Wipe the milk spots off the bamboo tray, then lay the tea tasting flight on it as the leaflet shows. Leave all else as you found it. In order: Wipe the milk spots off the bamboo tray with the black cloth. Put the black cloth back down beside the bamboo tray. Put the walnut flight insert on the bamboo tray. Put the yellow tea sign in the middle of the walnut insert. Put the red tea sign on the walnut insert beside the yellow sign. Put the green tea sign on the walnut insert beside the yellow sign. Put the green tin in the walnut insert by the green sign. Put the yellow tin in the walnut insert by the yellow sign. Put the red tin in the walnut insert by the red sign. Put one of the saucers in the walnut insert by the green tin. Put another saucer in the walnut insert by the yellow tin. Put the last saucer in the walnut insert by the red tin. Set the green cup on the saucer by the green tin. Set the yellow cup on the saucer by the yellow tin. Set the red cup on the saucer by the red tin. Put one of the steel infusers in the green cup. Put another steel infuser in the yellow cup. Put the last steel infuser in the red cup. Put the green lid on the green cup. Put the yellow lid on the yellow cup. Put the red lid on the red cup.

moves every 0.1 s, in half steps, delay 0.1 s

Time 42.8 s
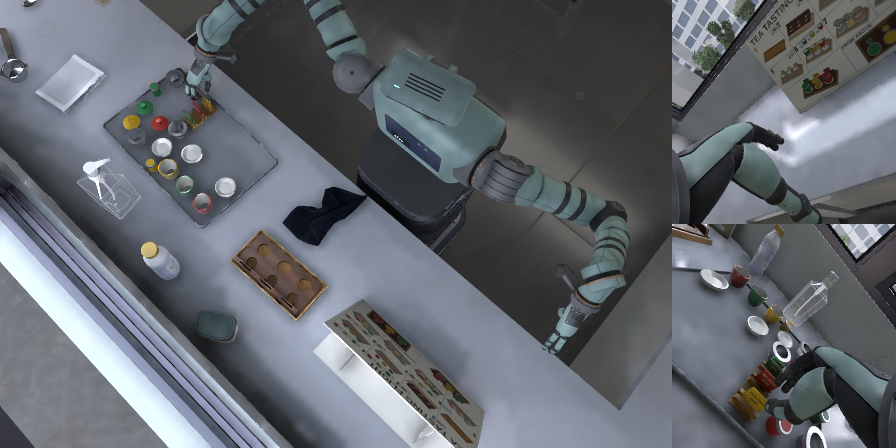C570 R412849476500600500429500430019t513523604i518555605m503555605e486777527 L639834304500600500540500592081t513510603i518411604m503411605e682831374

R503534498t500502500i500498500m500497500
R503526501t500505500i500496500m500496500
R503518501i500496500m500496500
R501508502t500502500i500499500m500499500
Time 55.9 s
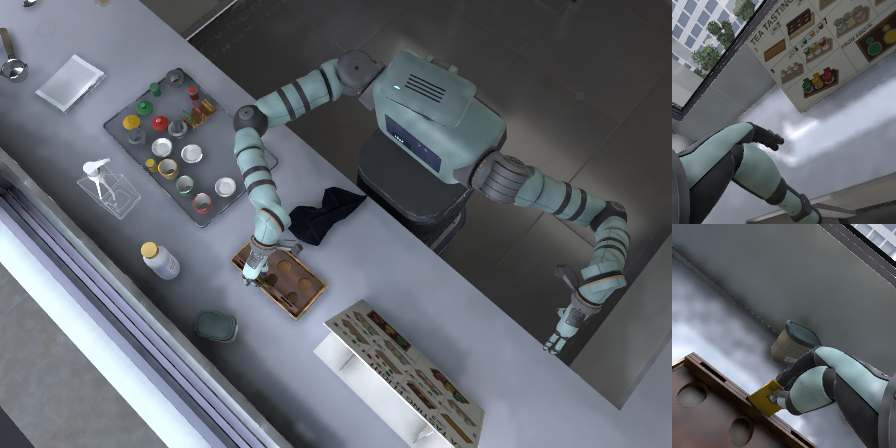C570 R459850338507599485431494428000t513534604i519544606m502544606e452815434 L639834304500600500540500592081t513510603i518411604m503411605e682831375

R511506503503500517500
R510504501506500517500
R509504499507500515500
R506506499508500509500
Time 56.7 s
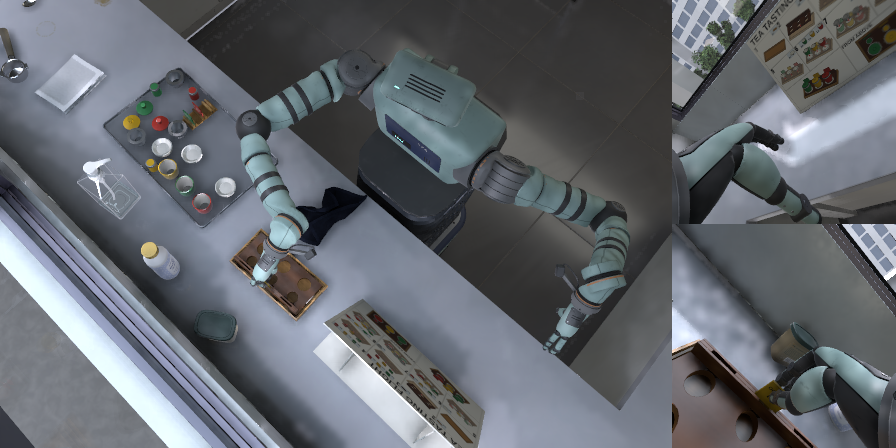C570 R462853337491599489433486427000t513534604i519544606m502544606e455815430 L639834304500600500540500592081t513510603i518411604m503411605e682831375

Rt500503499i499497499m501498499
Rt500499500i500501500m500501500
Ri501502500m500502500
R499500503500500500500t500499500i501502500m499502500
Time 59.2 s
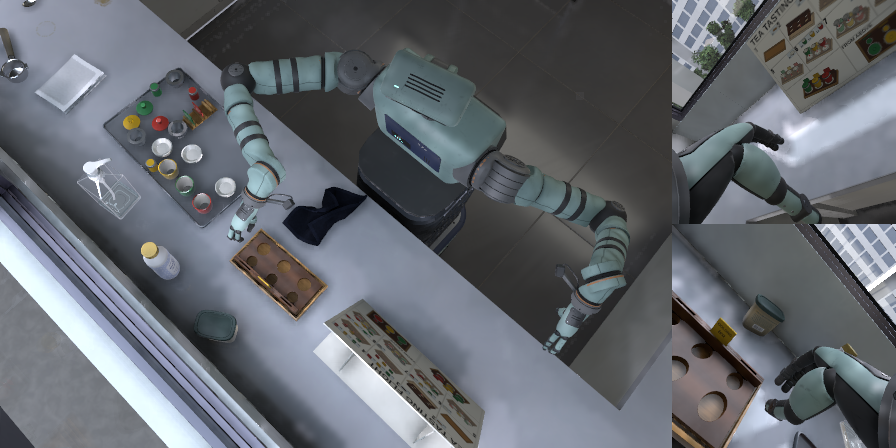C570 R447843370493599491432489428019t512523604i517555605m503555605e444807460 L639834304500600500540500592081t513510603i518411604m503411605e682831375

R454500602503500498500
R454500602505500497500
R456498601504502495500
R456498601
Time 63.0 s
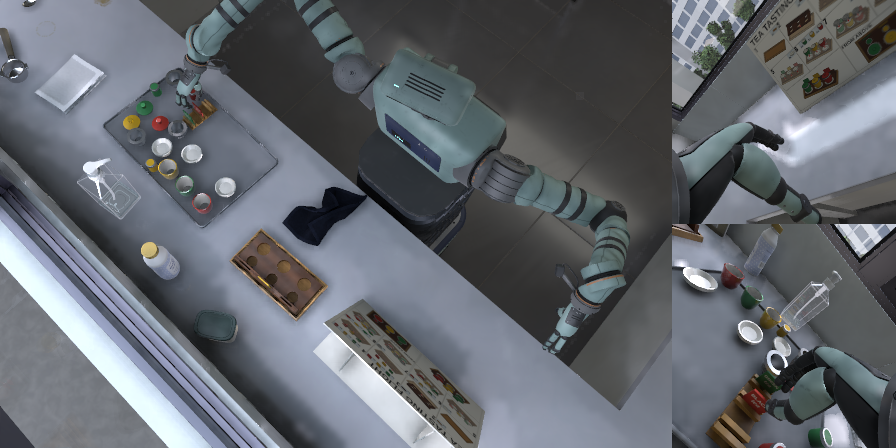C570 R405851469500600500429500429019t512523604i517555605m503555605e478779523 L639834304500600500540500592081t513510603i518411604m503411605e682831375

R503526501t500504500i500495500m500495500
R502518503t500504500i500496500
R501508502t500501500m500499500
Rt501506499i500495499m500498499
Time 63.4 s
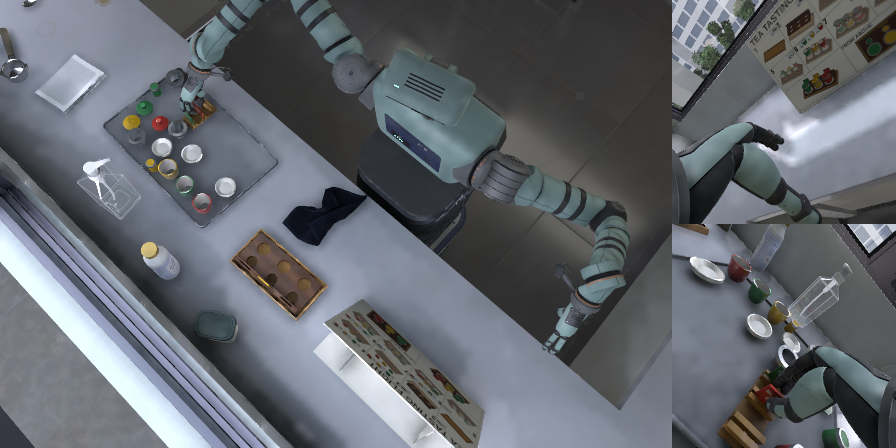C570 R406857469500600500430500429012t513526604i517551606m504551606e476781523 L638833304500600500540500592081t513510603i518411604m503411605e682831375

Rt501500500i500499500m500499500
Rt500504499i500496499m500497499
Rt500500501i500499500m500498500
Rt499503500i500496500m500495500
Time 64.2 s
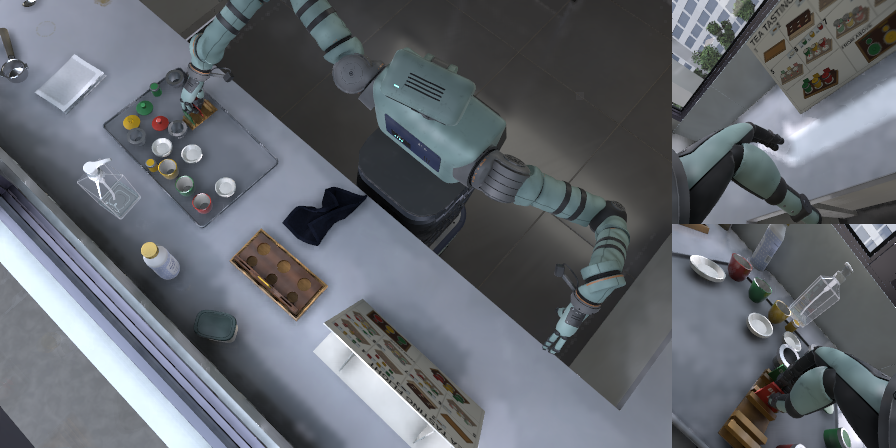C570 R406858469500600500430500429002t512531604i518545605m504545605e475781522 L639834304500600500540500592081t513510603i518411604m503411605e682831375

Rt501507497i500495497m500498498
Rt502513495i499493496m500497498
Rt502514495i499492497
Rm500496498
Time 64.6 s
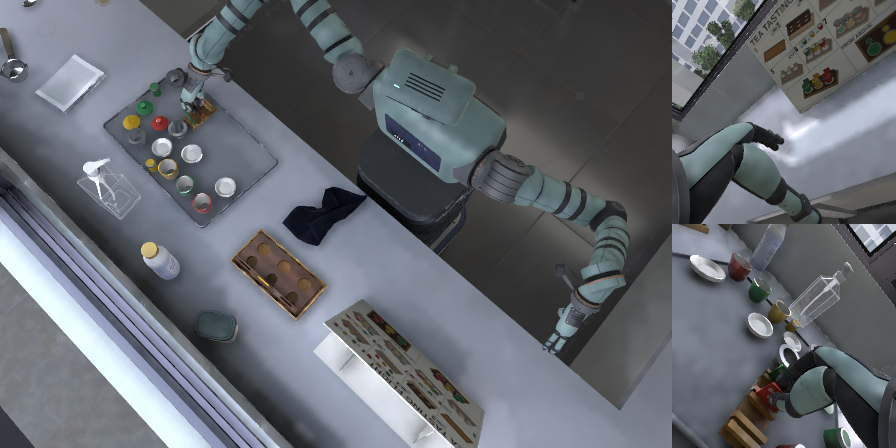C570 R406858469500600500430500429000t513532604i518543604m503544605e475781522 L639834304500600500540500592081t513510603i518411604m503411605e682831375

Ri500491497
Ri500491496
hold
hold
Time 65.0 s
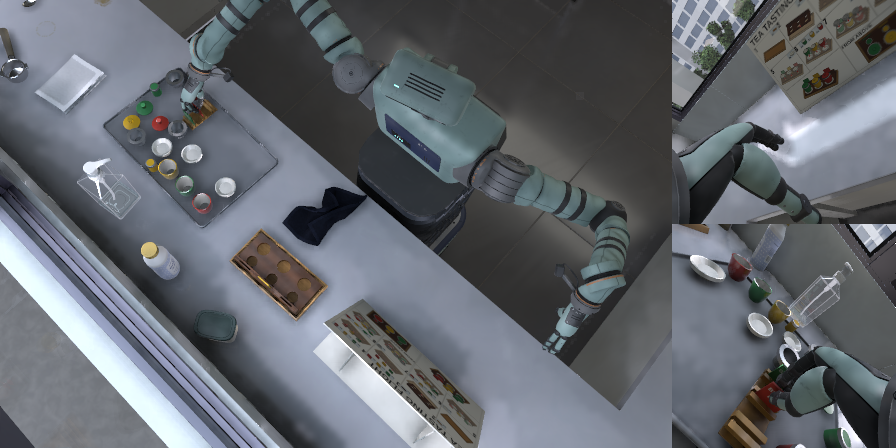C570 R406858469500600500430500429000t513533604i518544605m503544605e475781522 L639834304500600500540500592081t513510603i518411604m503411605e682831375

R501480502
R502464499
R508458483
R515462463501500497500
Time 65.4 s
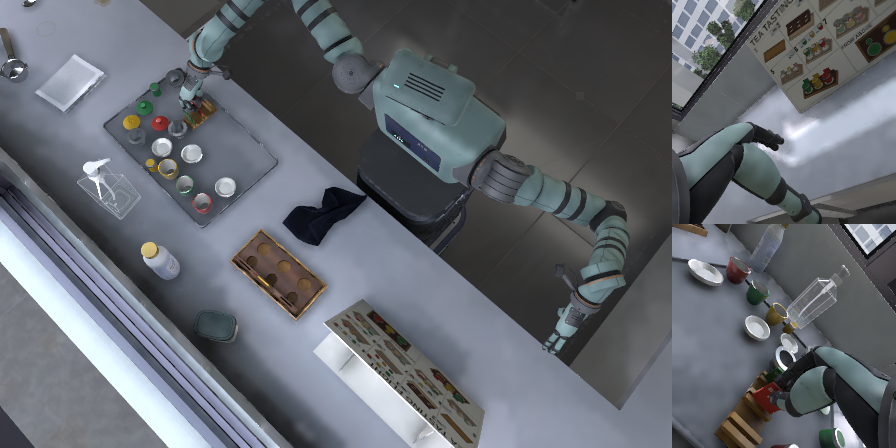C570 R406855469500600500430500429000t513533604i518543605m503544605e477780523 L638833304500600500540500592081t513510603i518411604m503411605e682831375

R520472436501500495500
R527482413502500492500
R530488402502500492500
R530490400502500492500
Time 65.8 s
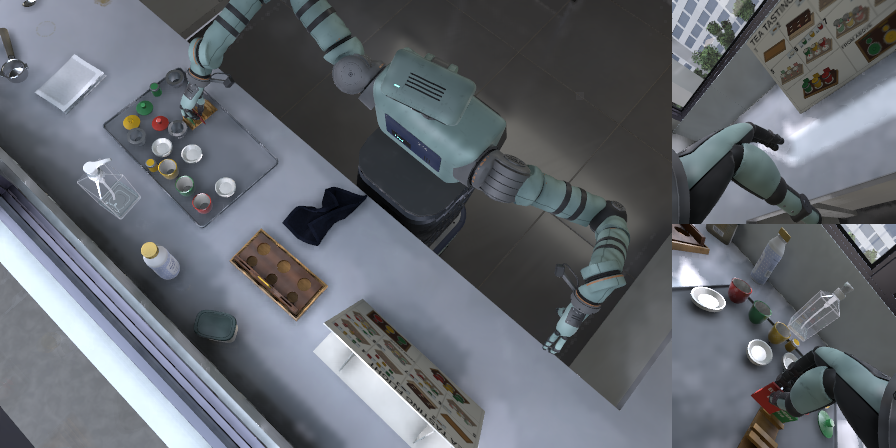C570 R410848455504600501430504429000t513533604i518543605m503544605e474779520 L639834304500600500540500592081t513510603i518411604m503411605e682831375

R531490401501498490500
R531490401499498491500
R531490401499500491500
R531492401500500493500
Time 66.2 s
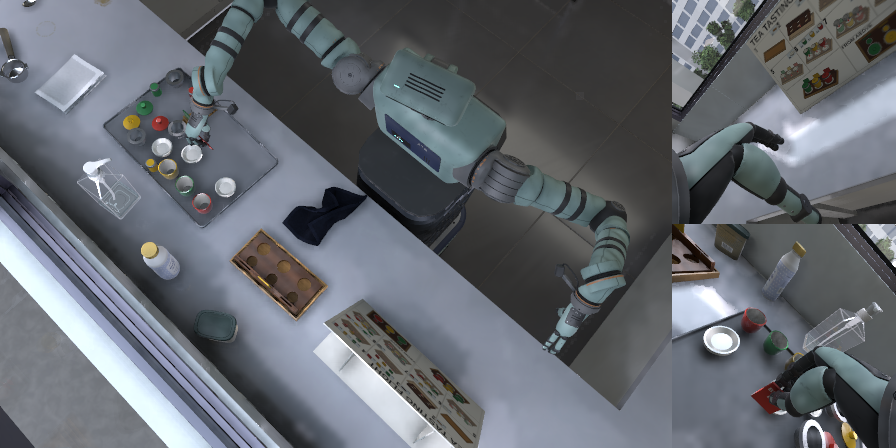C570 R417847433511599503431510428000t513533604i518543605m503544605e463787513 L639834304500600500540500592081t513510603i518411604m503411605e682831375

R531492401502500492500e448544433
R532492403502500492500
R531490401502500492500
R531490401499500491500
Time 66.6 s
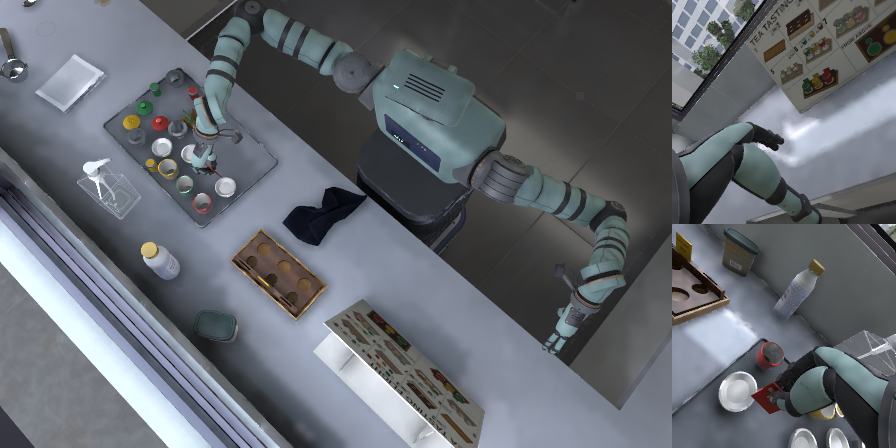C570 R423846414516599504431515429000t513533604i518543605m503544605e451797498 L639834304500600500540500592081t513510603i518411604m503411605e682831375

R532492403499498491500
R532492403502498492500
R531492401502500492500
R531490401500500493500
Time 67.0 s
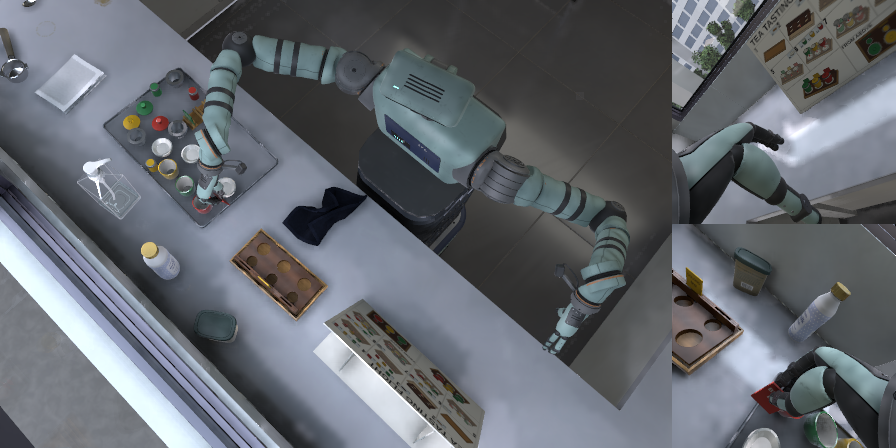C570 R431844389524597507433522429000t513533604i518543605m503544605e445803477 L639834304500600500540500592081t513510603i518411604m503411605e682831375

R532492403500500493500t500513495m501495498
R531492404500500493500
R531492404500500493500
R530496407500500493500
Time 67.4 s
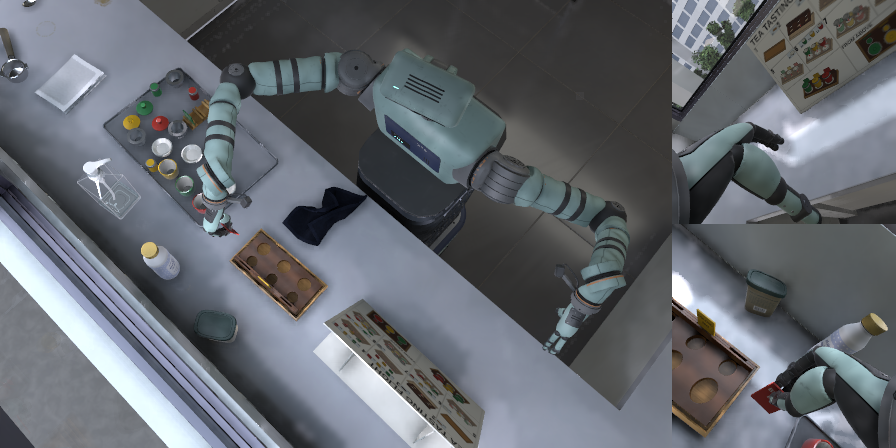C570 R438843367531595508435527429000t512533604i518543605m504544605e445804454 L639834304500600500540500592081t513510603i518411604m503411605e682831375

R524506420499500494500
R518518440500500496500
R509524469
R502522492
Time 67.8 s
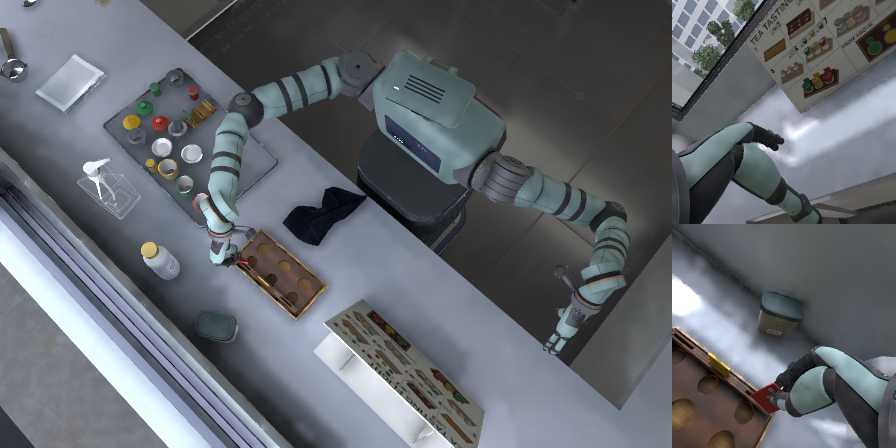C570 R443844350535593510437531429000t512533604i518543605m504544605e451806435 L639834304500600500540500592081t513510603i518411604m503411605e682831375

R498512501
hold
hold
hold
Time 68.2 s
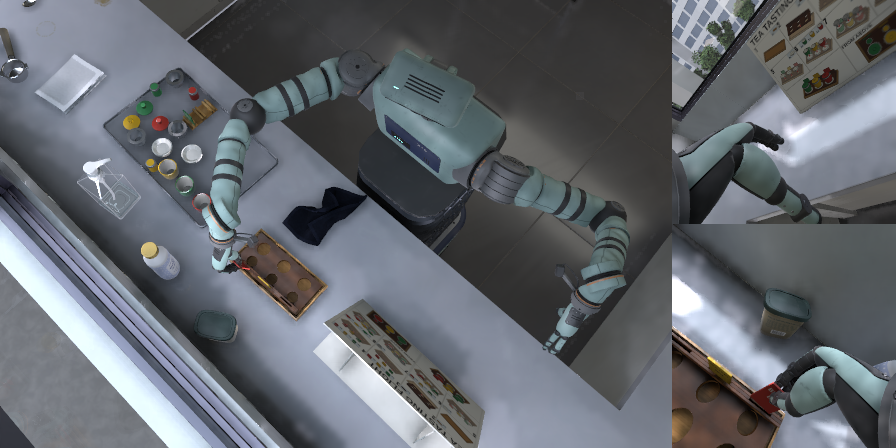C570 R444848347536593510437531429000t512533604i518543605m504544605e452808434 L639834304500600500540500592081t513510603i518411604m503411605e682831375

hold
hold
R499498505
hold
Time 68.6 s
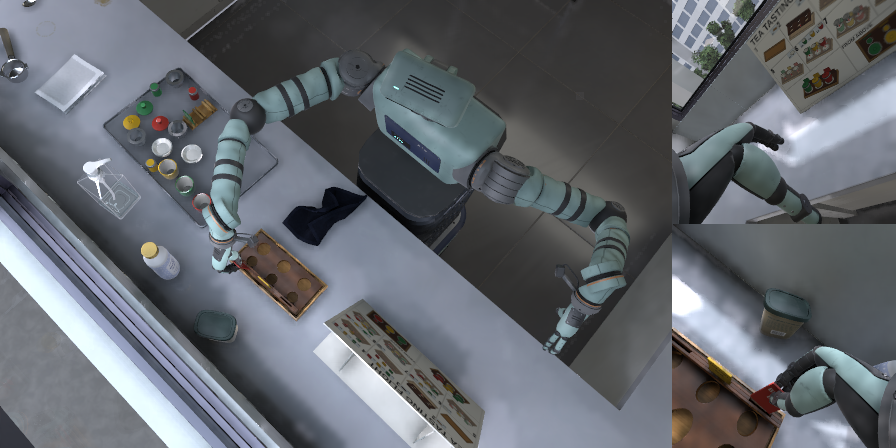C570 R444848347535593509437531429000t512533604i518543605m504544605e452808434 L639834304500600500540500592081t513510603i518411604m503411605e682831375

R500496504
hold
Rt502513495
hold
hold
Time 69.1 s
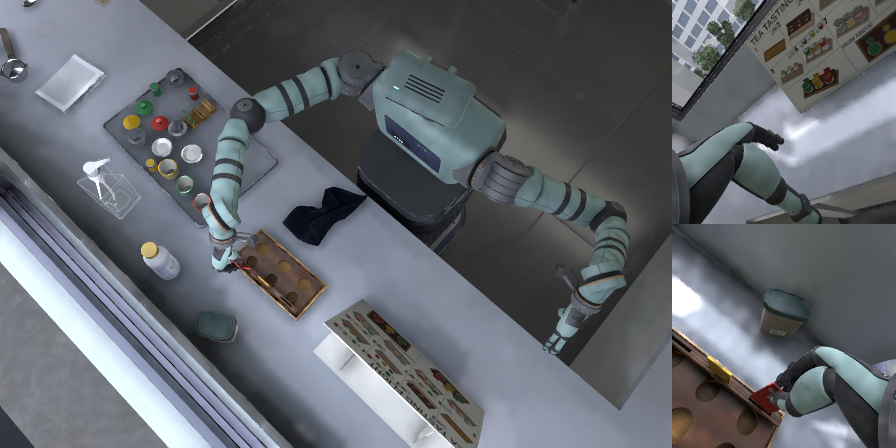C570 R444848348535593509437531429000t513533604i518543605m504544605e452808434 L639834304500600500540500592081t513510603i518411604m503411605e682831375

hold
hold
R499498503501504502500
R499502503505514504500
R500504504506514506500
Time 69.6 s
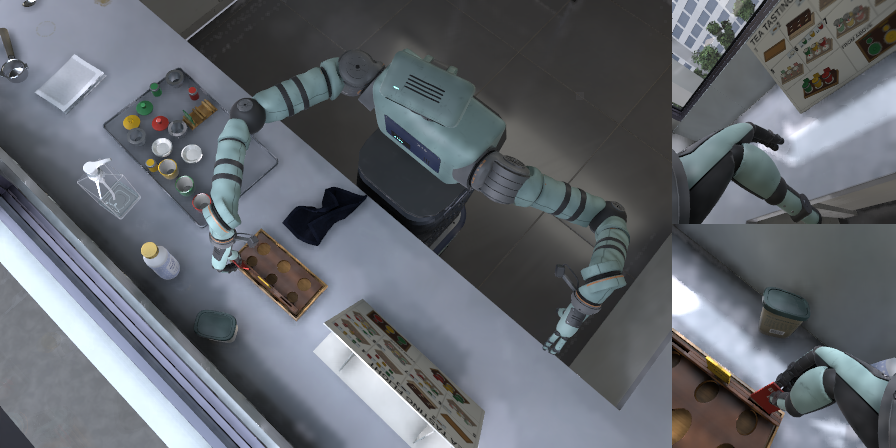C570 R444848348535593509434531431000t513533604i518543605m504544605e452808434 L639834304500600500540500592081t513510603i518411604m503411605e682831375

R500504504
R499504503500502500500
R498506501
R497504499
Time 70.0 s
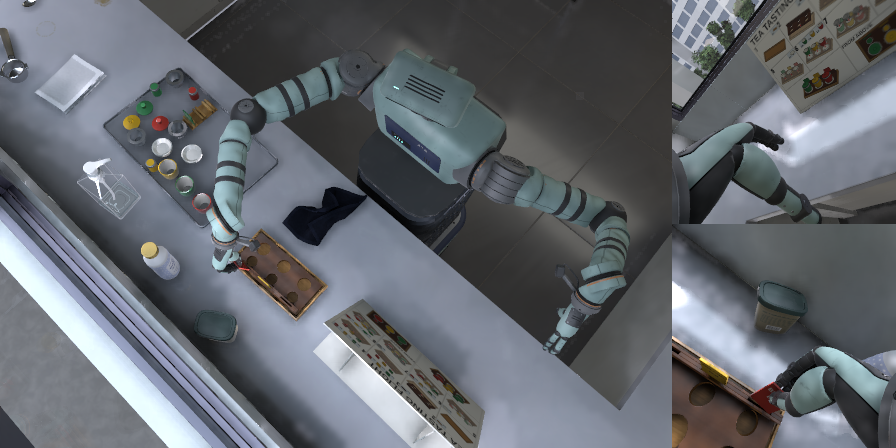C570 R443849348534594510430531435000t513533604i518543605m504544605e452807433 L639834304500600500540500592081t513510603i518411604m503411605e682831375

R495502499
R496502500
R497500502497500502500
R499500505492500507500
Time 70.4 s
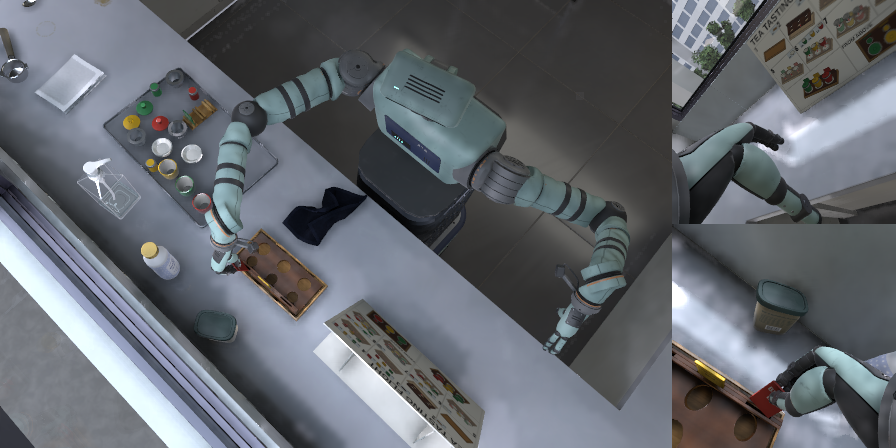C570 R443850347534594509431532435000t513533604i518544605m504544605e453808432 L639834304500600500540500592081t513510603i518411604m503411605e682831375

R502498511485500514500
R507498515483500518500
R508500516484500517500
R509502515484500517500e487500533
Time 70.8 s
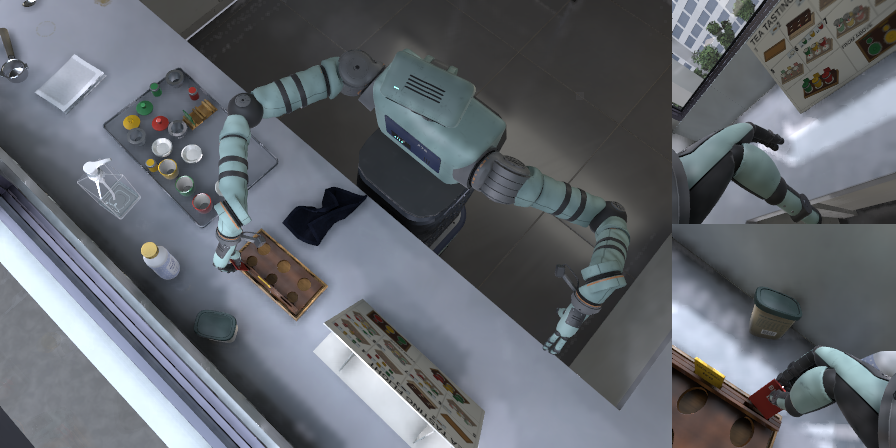C570 R443850348524597499428517433000t514534603i518544605m504544605e450808438 L639834304500600500540500592081t513510603i518411604m503411605e682831375

R497498499504500495500t500511496i498489496e506500487
hold
hold
hold
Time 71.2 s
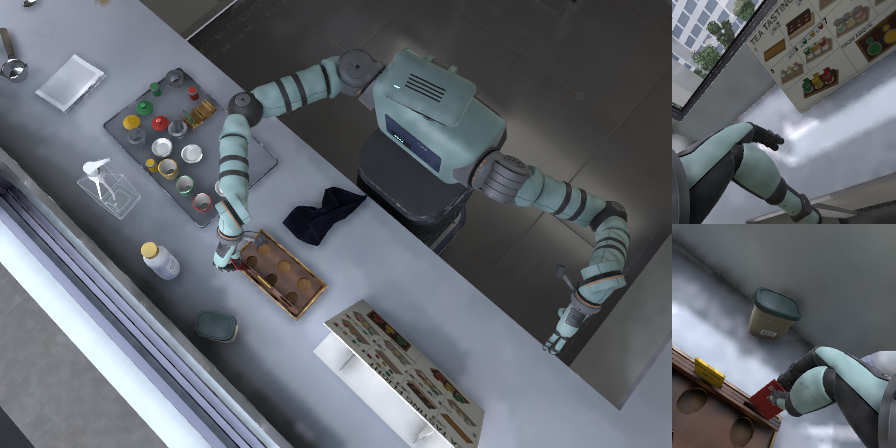C570 R443850348524597500428518433000t513534603i516544605m504544605e450808439 L639834304500600500540500592081t513510603i518411604m503411605e682831375

hold
hold
hold
hold
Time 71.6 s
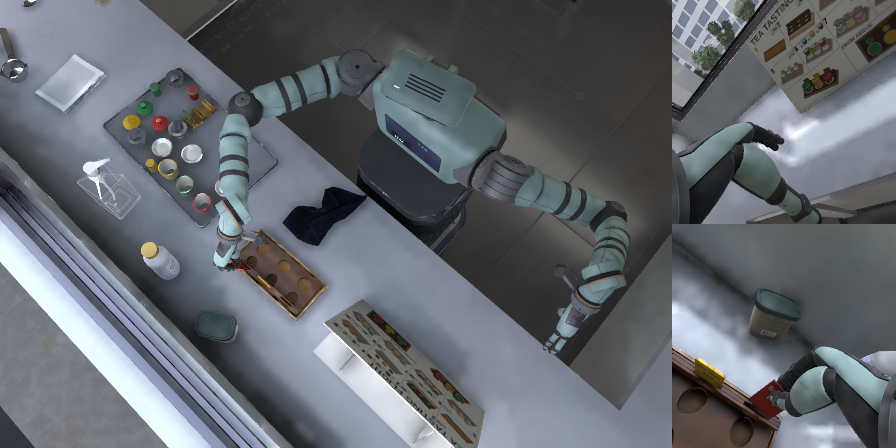C570 R443850348524597500428518433000t513533604i516544605m504544605e450808439 L639834304500600500540500592081t513510603i518411604m503411605e682831375

hold
R500490504498498501500
R503482505496496500500
R506486506491494501500t499512496i501490496
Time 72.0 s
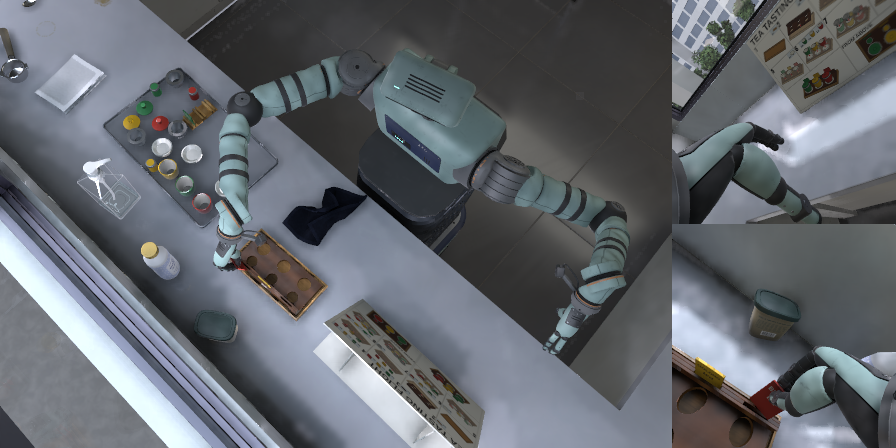C570 R443849348524597499428517432000t513533604i516544605m504544605e450808439 L639834304500600500540500592081t513510603i518411604m503411605e682831375

R506492506488492503500
R505496504490492503500
R505498504494494501500
hold
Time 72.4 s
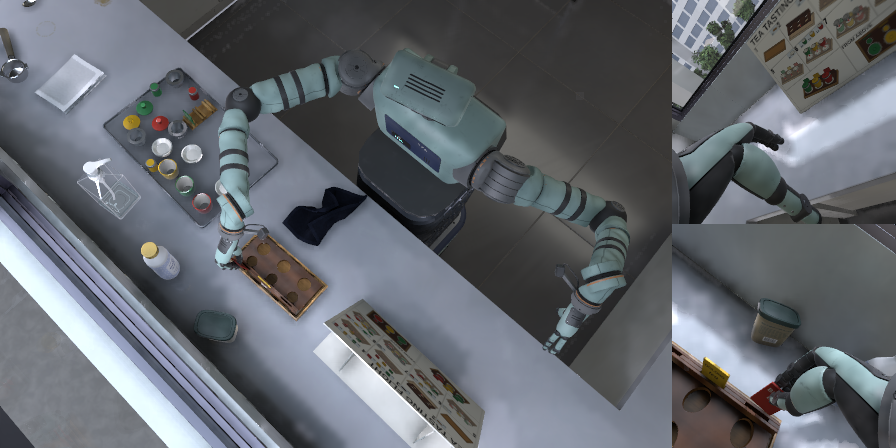C570 R444848348522597494432511427000t512533604i519543605m504544605e448809443 L639834304500600500540500592081t513510603i518411604m503411605e682831375

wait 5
Rt501513495
R499496503
hold
hold
hold
R498500501508506493500
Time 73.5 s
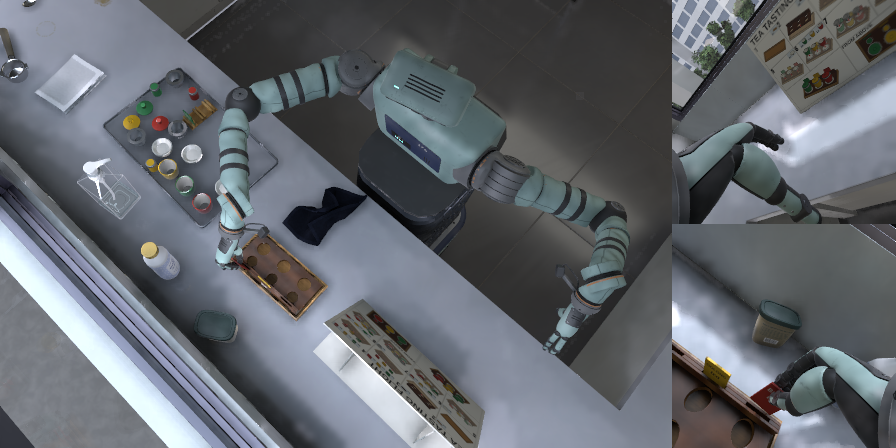C570 R444848348522597493433510427000t513533604i519543605m504544605e448809443 L639834304500600500540500592081t513510603i518411604m503411605e682831375

R496500500515510486500
R496500498518510484500
R496500498519510486500
R497500499511506491500
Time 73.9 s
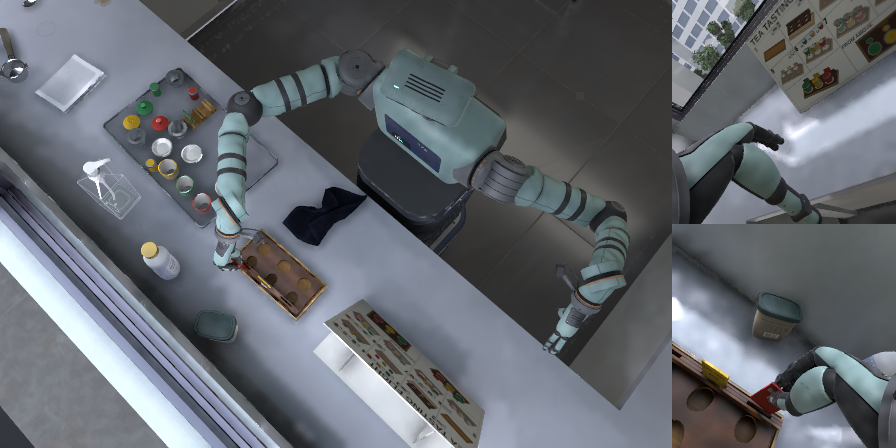C570 R444849348530595501430523432000t513533604i519543605m504544605e450808438 L639834304500600500540500592081t513510603i518411604m503411605e682831375

R499502503
R498504504
R497504502
R497502499
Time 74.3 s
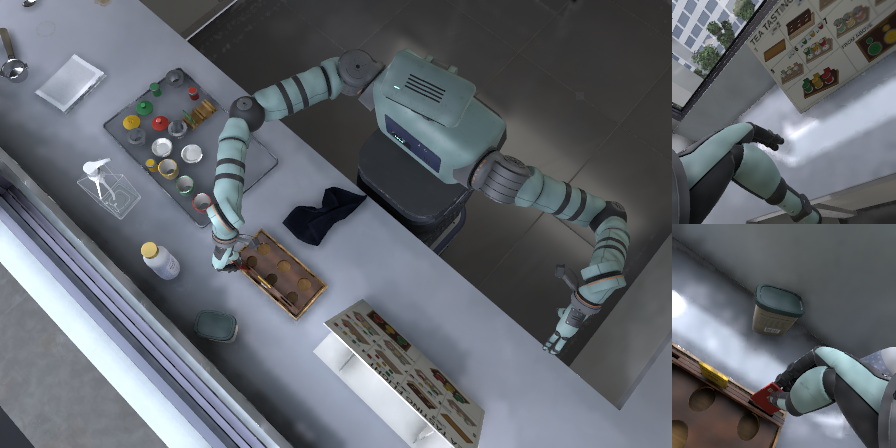C570 R444849347534594505429529436000t513533604i519543605m504544605e451808436 L639834304500600500540500592081t513510603i518411604m503411605e682831375

R496502498
R495500499499500503500
R497498502496500505500
R500498507487500510500
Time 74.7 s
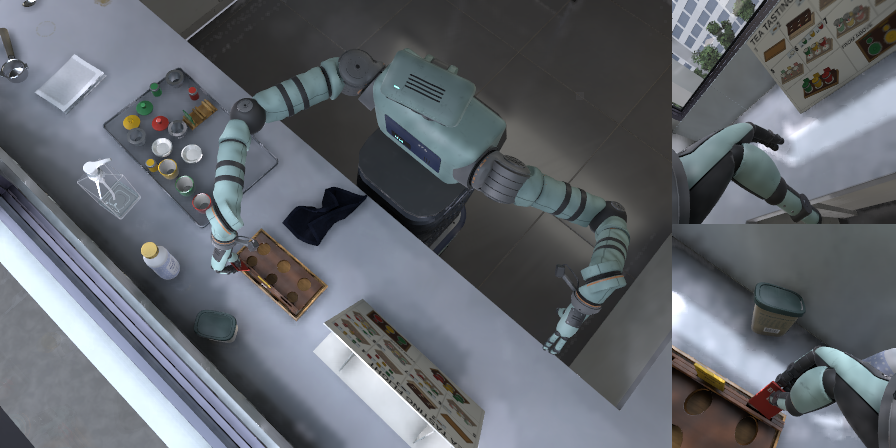C570 R443851347534594505429529435000t513533604i519543605m504544605e452808435 L639834304500600500540500592081t513510603i518411604m503411605e682831375

R504498514483502515500
R508498516483500518500
R509500515484498517500
R508502514487500517500t502512495i498490495
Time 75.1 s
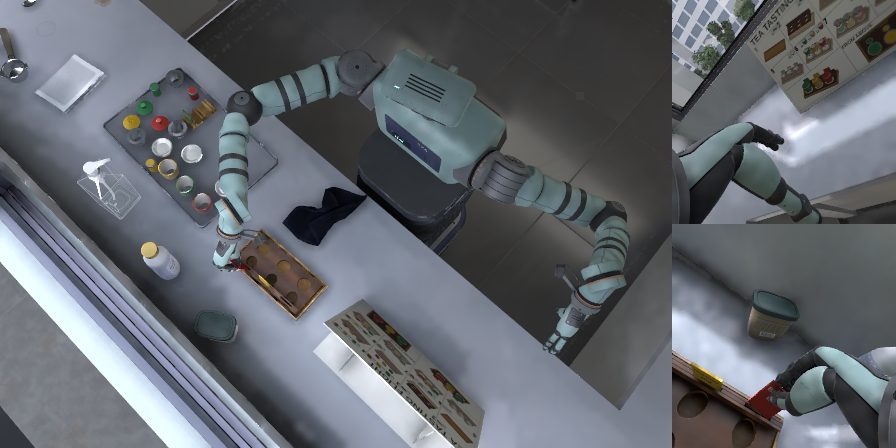C570 R443850348526597496427517434000t513533604i519543605m504544605e449809441 L639834304500600500540500592081t513510603i518411604m503411605e682831375

R510504513488500519500
R512504512491498520500
R511506510495498519500
R509506504500500519500
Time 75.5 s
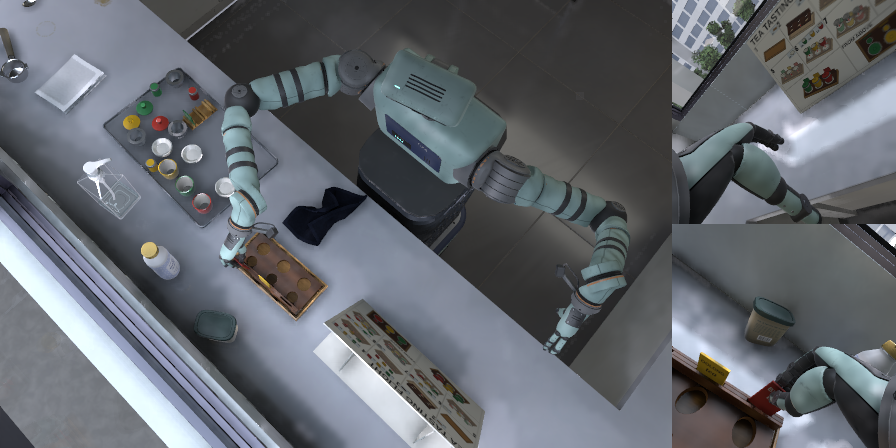C570 R445851350510598486427498432000t513533604i518543605m504544605e447810447 L639834304500600500540500592081t513510603i518411604m503411605e682831375

R510504501503500517500
R511504498507500515500
R508506498507500512500
R506504499507500508500
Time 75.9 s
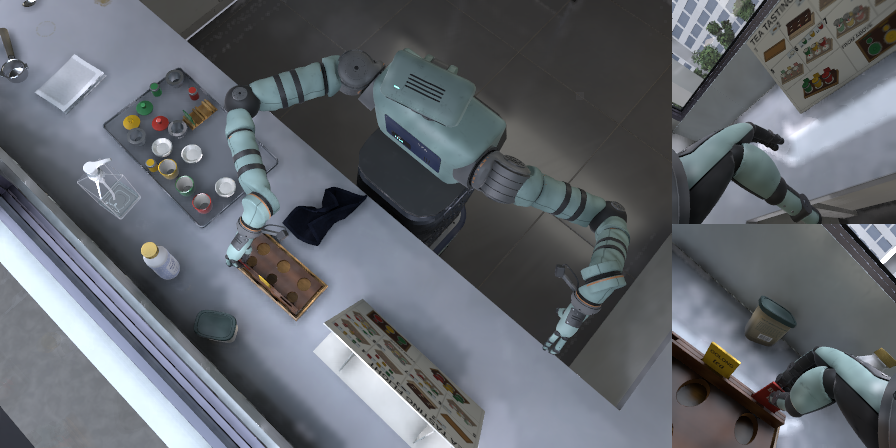C570 R446852350499599487427490432000t513533604i518543605m504544605e448810445 L639834304500600500540500592081t513510603i518411604m503411605e682831375

hold
hold
R499500503500500500500
hold
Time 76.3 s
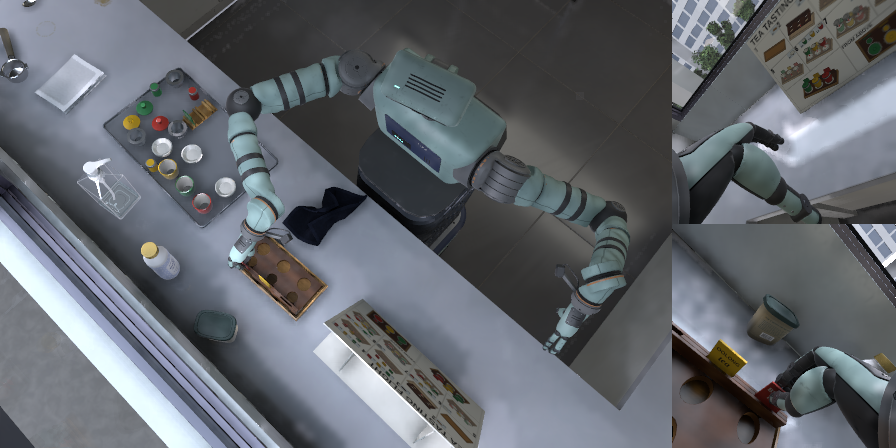C570 R447853349494599491428489432000t513533604i518543605m504544605e448810443 L639834304500600500540500592081t513510603i518411604m503411605e682831375

Rt501506498i499496498m500497498
Rt500501500i500500501m500499500
Rt500499500i500501500m500501500
Rt500498500i500501500m500502500
Rt500498500i500502499m500502500
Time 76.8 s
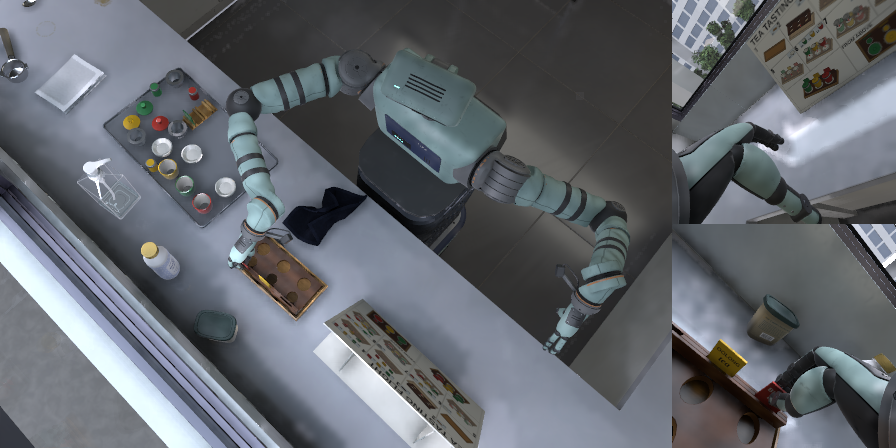C570 R447853349494599491428489432001t513532604i519544606m504545606e448810443 L639834304500600500540500592081t513510603i518411604m503411605e682831375

Ri500503499m500502500
Ri501505499
Ri501505499
Ri501502500
